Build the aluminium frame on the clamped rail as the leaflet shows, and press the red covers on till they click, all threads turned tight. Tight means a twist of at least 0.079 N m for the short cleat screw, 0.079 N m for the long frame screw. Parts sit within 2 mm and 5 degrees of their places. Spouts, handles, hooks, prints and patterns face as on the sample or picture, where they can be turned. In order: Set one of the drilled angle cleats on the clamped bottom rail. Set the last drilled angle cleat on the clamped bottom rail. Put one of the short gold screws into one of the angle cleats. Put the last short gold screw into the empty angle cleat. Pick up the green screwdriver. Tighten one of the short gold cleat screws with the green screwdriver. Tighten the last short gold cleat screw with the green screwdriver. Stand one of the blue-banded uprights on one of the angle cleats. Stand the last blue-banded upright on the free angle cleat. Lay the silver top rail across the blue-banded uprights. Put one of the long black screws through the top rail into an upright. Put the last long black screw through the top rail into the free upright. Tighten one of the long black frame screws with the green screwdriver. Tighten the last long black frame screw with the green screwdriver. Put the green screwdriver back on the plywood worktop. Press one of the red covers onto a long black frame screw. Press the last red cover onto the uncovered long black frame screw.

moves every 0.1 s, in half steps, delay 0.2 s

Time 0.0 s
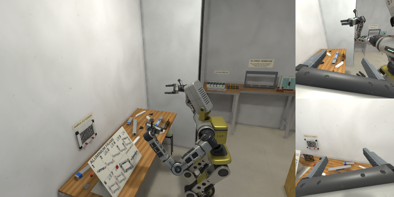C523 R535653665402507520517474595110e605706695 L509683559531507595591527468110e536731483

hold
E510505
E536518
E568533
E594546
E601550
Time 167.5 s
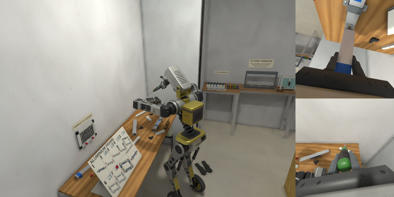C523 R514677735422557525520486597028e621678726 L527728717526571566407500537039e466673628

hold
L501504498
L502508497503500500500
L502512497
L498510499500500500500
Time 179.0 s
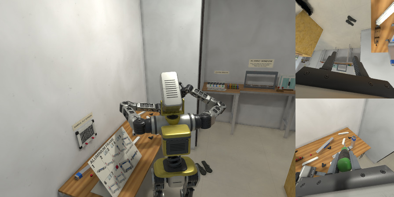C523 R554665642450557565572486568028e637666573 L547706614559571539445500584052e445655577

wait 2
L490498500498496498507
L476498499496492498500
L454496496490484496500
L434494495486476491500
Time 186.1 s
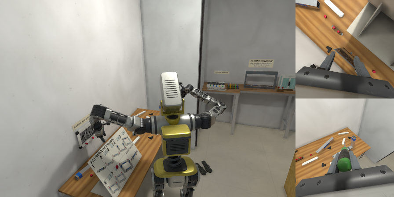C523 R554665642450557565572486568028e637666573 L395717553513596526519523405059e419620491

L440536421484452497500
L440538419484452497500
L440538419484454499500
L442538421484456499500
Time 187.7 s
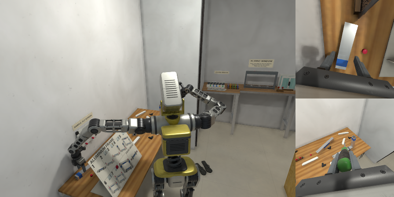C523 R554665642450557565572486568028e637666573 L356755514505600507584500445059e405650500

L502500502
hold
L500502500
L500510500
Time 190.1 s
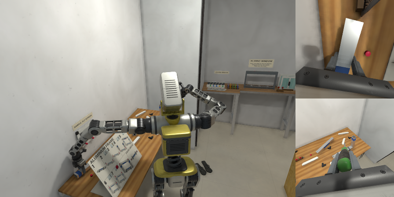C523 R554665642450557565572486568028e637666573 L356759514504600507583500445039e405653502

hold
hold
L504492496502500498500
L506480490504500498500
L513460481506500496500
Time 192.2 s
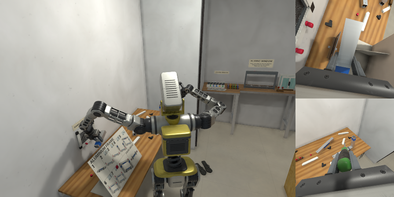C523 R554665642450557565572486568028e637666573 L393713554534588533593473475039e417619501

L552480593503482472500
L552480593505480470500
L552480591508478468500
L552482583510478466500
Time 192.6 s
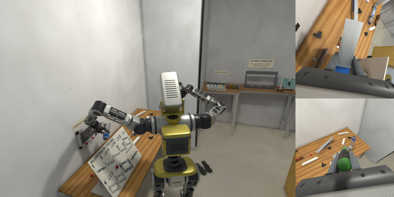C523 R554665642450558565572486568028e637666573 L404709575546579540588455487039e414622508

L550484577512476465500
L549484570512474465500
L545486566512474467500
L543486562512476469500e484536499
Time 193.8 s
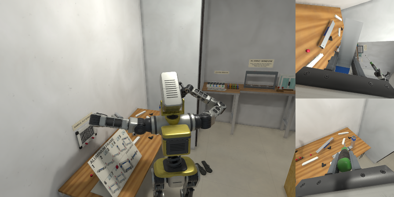C523 R554665642450557565572486568028e637666573 L428702610556533576547412505039e406644509

hold
B500500497
B500500488
B500500475
R504500500 L502500500 B500500462
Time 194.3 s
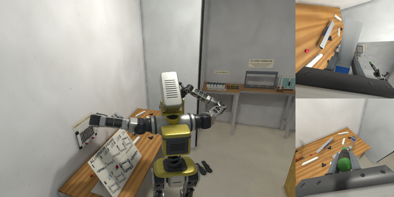C523 R555665641451557565572486567028e638666571 L429702611556533576547412504039e406644511

B500500451
L504498502 B500500441
R502498498 B500500434
B500500428
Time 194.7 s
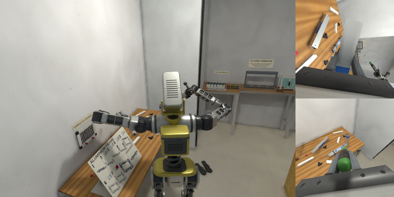C523 R573665638459557571580486558028e647666556 L443702623565533568547412498039e408644529

B500500425
B500500424
L500500500 B500500426
R500500500 B500500431
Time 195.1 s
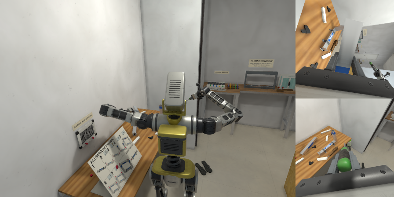C523 R602665626476557578591486539028e657666529 L473702641579533552545412488039e418644556

B500500437
B500500445
L497500499 B500500455
R498500501 B500500468
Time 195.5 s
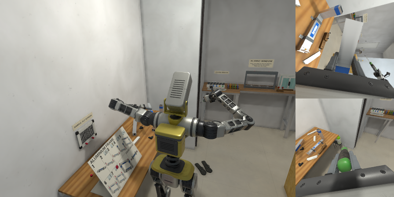C523 R626665609492557582597486519028e660666505 L503702650588533535542412479039e431644578

L497498499 B500500480
R497498502 L497498499 B501500492
L497498499 B506500498
B516500498
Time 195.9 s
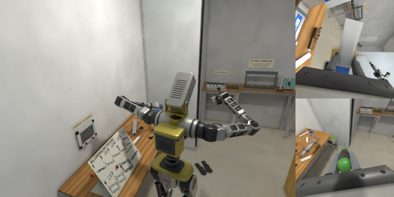C523 R635665601499557582598486511028e660666496 L516702652590533527540412475039e437644585

B528500495
L502502503 B539500492
B548499490
B555499488
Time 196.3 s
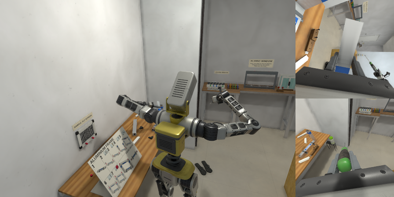C523 R641665607500557582598486510028e666666504 L522701659591533526540412475039e444644595

B560499487
B564500486
B566499486
B566499486
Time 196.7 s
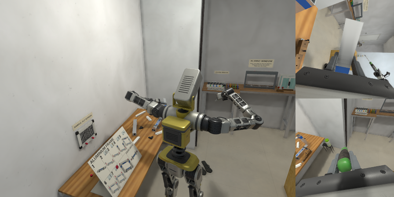C523 R662665626504557582599486506028e681666520 L545702683592533522539412473039e462644619

B563499487
B559500488
B553500489
B546499490
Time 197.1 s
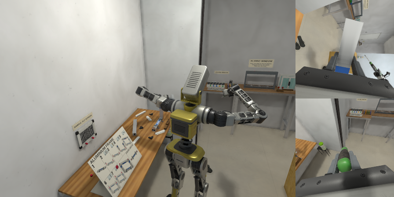C523 R681665641506558582599486502028e698666537 L566702703592534519538412472039e483644645

B537499492
B526500495
B515500497
B506500500
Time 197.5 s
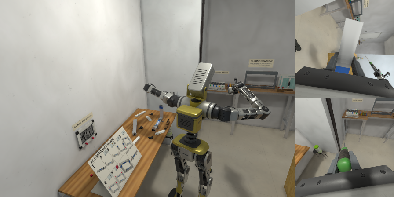C523 R696665653509558581599486499028e708666546 L583702717593534516537412471039e497644660

R497498497 B501500506
B502500514
B505500523
B508500532
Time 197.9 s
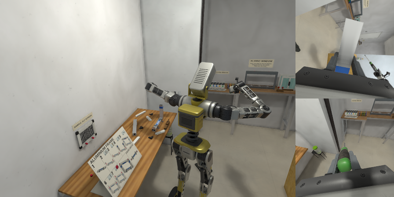C523 R696665656508557582599486500028e710666550 L583702719593533517537412471039e496644660

R500500503 L498500501 B509501541
B511501548
L497500500 B512501555
B513500561
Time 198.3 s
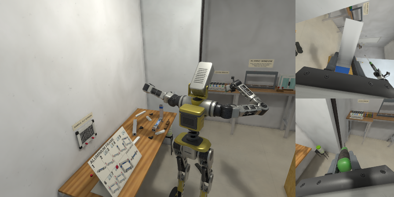C523 R686665672498557582598486513028e713666568 L565702721590533529541412476039e488644652

R500500500 B514500567
B516501572
R498500501 L498500501 B517502576
L498500501 B517501578
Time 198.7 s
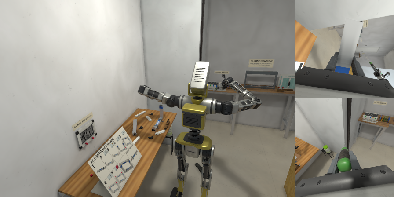C523 R667665695481557580594486532028e713666599 L539702719582533546544412485039e476644635

B517501580
L499498498500498500500 B517501582
B517502582
L500500500 B517502580
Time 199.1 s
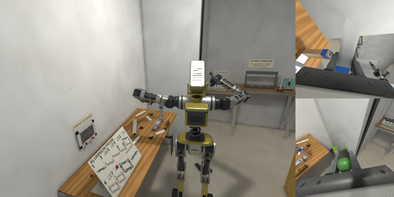C523 R637665718463557573583486554028e706666635 L507702709568534565547412496039e467643613

B517501577
B516501575
B515501571
B514501566
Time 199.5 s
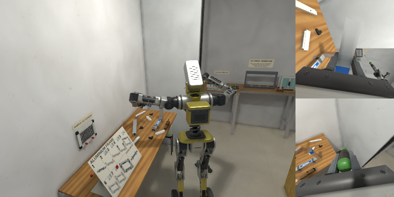C523 R603665732447558562568486572028e690666668 L479702693551534579546412508039e463643590

B513501560
B511500553
L502500501 B510500546
R502498499 B508500539
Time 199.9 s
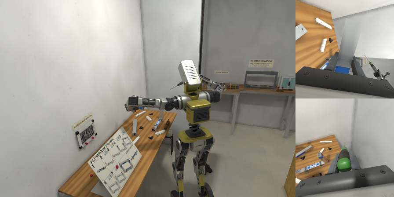C523 R578665737437558552555486582028e673666690 L462702677537533587544412515039e464643572

L501498503 B507500531
L501498503500502500500 B505500521
B503500512
R504500500 L502500501
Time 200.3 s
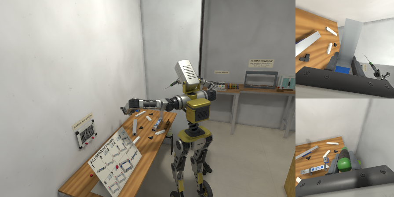C523 R562665738432558545546486588028e662666701 L453702666527533590542412520039e466644563

R504498500
hold
hold
hold
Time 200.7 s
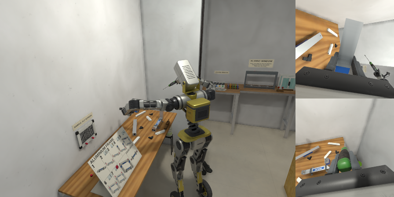C523 R560665738431557544544486588028e662666701 L453702665526534590542412520039e466644562

L504494500500500496500
L510488498498498490500
L519496495495496481500
L528506495493494471500
L535514495493494465500
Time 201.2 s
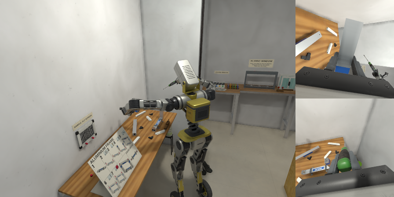C523 R560665738431557544545486588028e662666701 L454700665527533590537410522039e467642562

L535516493491494464500
L536518491491494464500
L535516493491494464500
L537516494491494464500
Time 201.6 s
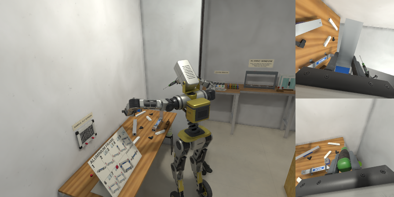C523 R560665738431557544544486588028e662666701 L461704664531531590512405529039e467642562

L535516493489494463500
L535516493491494464500
L535516493491492464500
L535516493491492464500
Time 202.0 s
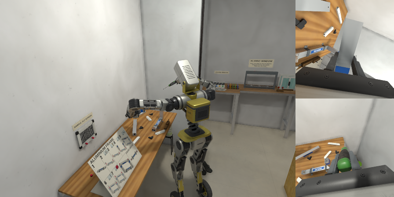C523 R560665738431557544544486588028e662666701 L470708662536528589480409536039e466643562

L535516493491494464500
L535516493491494464500
L535516493491494464500
L535516495491494464500
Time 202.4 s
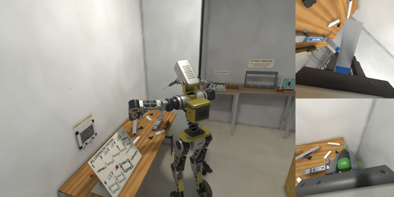C523 R560665738431557544544486588028e662666701 L477711661538524589457419540039e466646562

L535516493491494464500
L535516493491492464500
L535514495491492464500
L535516495491494464500
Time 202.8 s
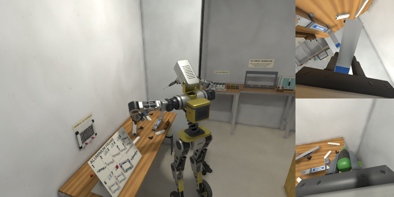C523 R560665738431557544544486588028e662666701 L484715659539519590435437542039e465650562

L534516492489494463500
L534516492489494463500
L535516495491494464500
L535516495492494462500
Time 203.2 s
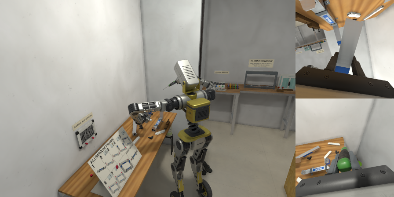C523 R560665738431557544544486588028e662666701 L493719658539515591417464542039e464655562

L533518494491492464500
L531520493492494466500
L528522495493494471500
L519524497495496481500
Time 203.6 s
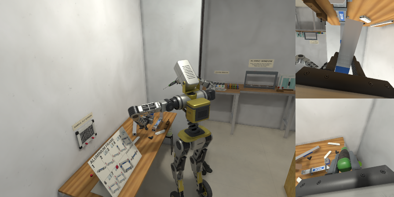C523 R560665738431557544544486588028e662666701 L500723657538510592408490539039e464662562

L510522498
L503512499
L498504499500500500500
hold
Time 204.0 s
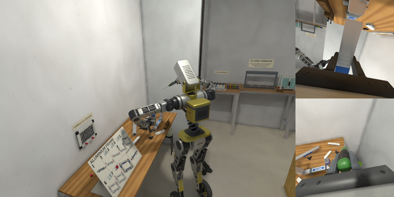C523 R560665738431557544544486588028e662666701 L503727656537508593407499537039e465668562

hold
L500504500
L500510500
L501512498
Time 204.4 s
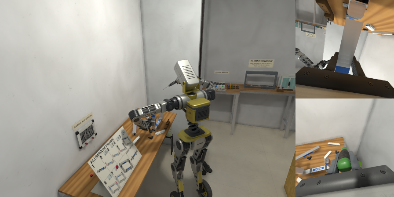C523 R560665738431557544544486588028e662666701 L503728656537508593407499537039e465668562

L500512500
L501514503
L501514503
L501516503
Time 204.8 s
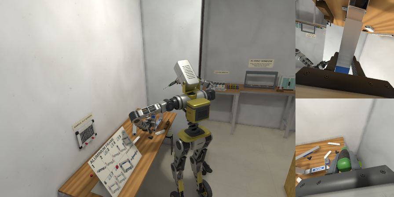C523 R560665738431557544544486588028e662666701 L503731656537509592407500537039e465671562

L501514503
L501512503
L499510502
L500510500
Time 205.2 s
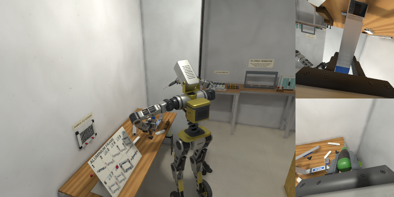C523 R560665738431557544544486588028e662666701 L503734656537509592407500537039e466674562

L500510500
L500512500500500500500
hold
hold
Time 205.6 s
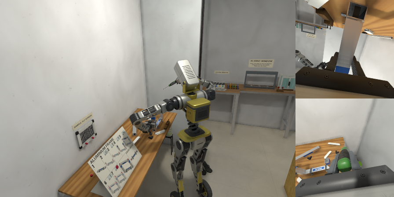C523 R561665738431557544544486588028e662666701 L503735656537508592407500538039e466675562

hold
L500506500500500500514
hold
hold
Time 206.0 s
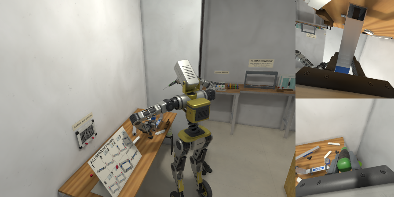C523 R561665738431557544545486588028e662666701 L503735656537508592407500538052e466676562

hold
L498498495
L493494486
L489486474
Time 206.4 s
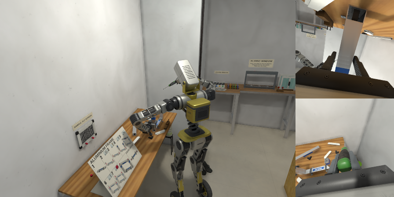C523 R560665738431557544545486588028e662666701 L503735656537508592407500538053e466676562

L484478461
L485462463
L493440480
L498424495502502501500
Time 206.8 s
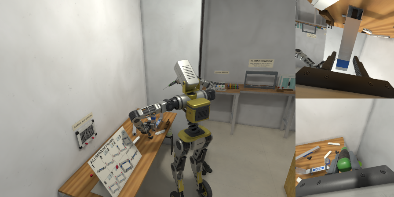C523 R560665738431557544544486588028e662666701 L500730649537508592407499537053e465665561

L497412503503504503500
L493418506507508509506
L490436509513516516500
L485458511517520522500
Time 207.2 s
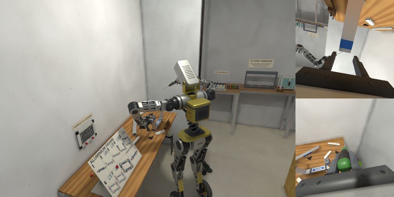C523 R561665738431557544545486588028e662666701 L498711649541507591409493542059e465646564

L483476510520522524500
L483486510520522524500
L483492510519522523500
L482496512518522525500
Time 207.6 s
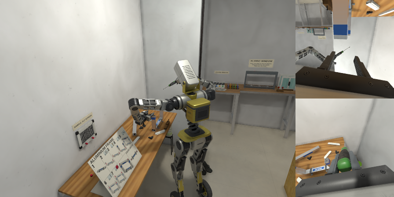C523 R560665738431557544544486588028e662666701 L495706651553504585419474552059e465644564

L483498510518522525500
L481500509518522525500
L481502509516524524500
L483502510516524524500
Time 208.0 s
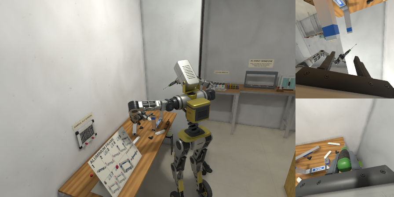C523 R560665738431557544544486588028e662666701 L491706653566504575436452560059e464650564

L483502510516522524500
L483502510515522526500
L481502509514524528500
L481502509513524527500
